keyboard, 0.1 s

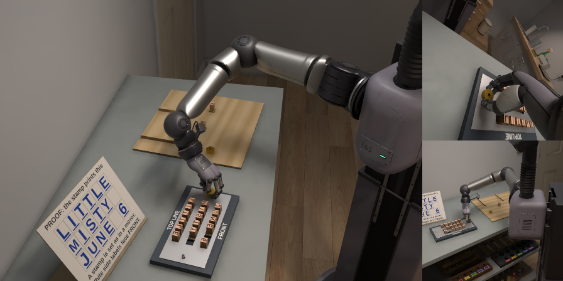R -4 897 960, 0 100 1, 76 0 -65, 19, tips 12 25 104, 20 56 105, 4 56 105, -8 34 50. Base. Camera 935, 0 61 80, 100 0 0

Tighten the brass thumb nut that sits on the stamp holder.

> d1 e12 x15 ring 0 1 -1
